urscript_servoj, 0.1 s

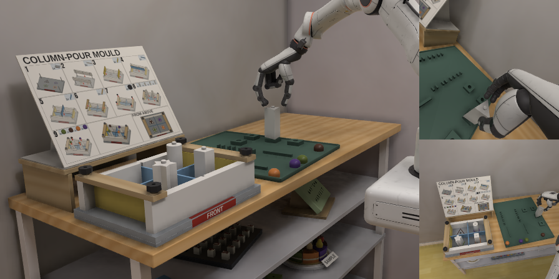R joints 40 47 58 18 65 -87, 719 -391 158, 0 0 -100, 97 23 0, 49, tips 22 31 176, 34 101 178, 9 102 178, -14 57 94, -30 56 84. Torso joints 572. Base. Camera -125 1073 426, 60 -77 -23, -79 -61 -4
servoj([0.6946, 0.8249, 1.0207, 0.3177, 1.1395, -1.5131])
rq_move(163)
set_thumb([0.022, 0.031, 0.176])
set_index([0.034, 0.101, 0.178])
set_middle([0.009, 0.102, 0.178])
set_ring([-0.014, 0.057, 0.094])
set_little([-0.030, 0.056, 0.084])
set_torso([0.572])
set_base([0.000, 0.000, 0.0000])

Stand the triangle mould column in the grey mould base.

servoj([0.6917, 0.8210, 1.0272, 0.3196, 1.1349, -1.5108])
rq_move(162)
set_base([0.000, 0.000, -0.0001])
